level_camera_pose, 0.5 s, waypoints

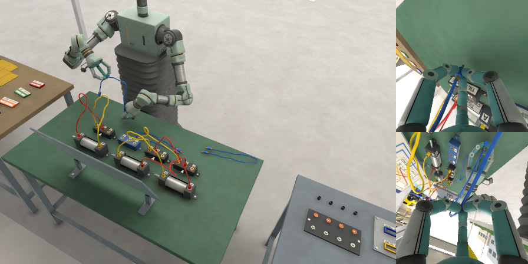R -460 916 1294, 62 66 -43, 56 1 83, 4, tips 0 -11 132, 9 5 133, -6 6 132. L -396 1183 1266, -62 77 10, 77 63 -6, 8, tips 0 8 145, 14 -7 145, -11 -5 146. Base. Camera 1234, 4 71 70, 100 -6 0
R385729573562566457556501583004t500500500i500500500m500500500 L401796566438577510577563494008t500500500i500500500m500500500 B500500500

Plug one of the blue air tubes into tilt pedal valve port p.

R366726576562536431574500567000t500504497i494497496m503497497 L389784543459591501591541502024t500478485i466516473m533517473
